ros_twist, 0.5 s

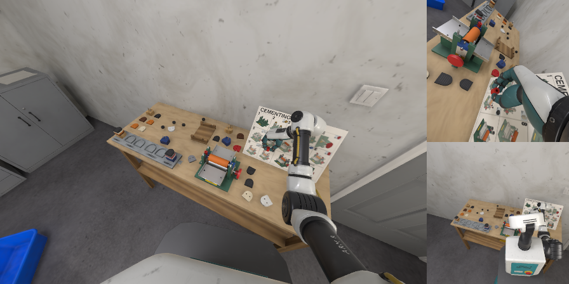R 569 -178 165, 0 0 -100, 40 92 0, 8, tips 15 37 124, 24 61 125, 6 59 125, -10 42 56, -22 41 52. Base. Camera 71 12 727, 65 13 -75, 19 -98 0

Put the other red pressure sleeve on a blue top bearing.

twist: {linear: {x: 0.007, y: 0.023, z: 0.012}, angular: {x: 0.00, y: 0.00, z: 0.04}}
gripper: {position: 0.000}
thumb: {thumb_x: 0.000, thumb_y: 0.000, thumb_z: 0.000}
index: {index_x: 0.000, index_y: 0.000, index_z: 0.000}
middle: {middle_x: 0.000, middle_y: 0.000, middle_z: 0.000}
ring: {ring_x: 0.000, ring_y: 0.000, ring_z: 0.000}
little: {little_x: 0.000, little_y: 0.000, little_z: 0.000}
cmd_vel: {linear: {x: 0.000, y: 0.000}, angular: {z: 0.000}}
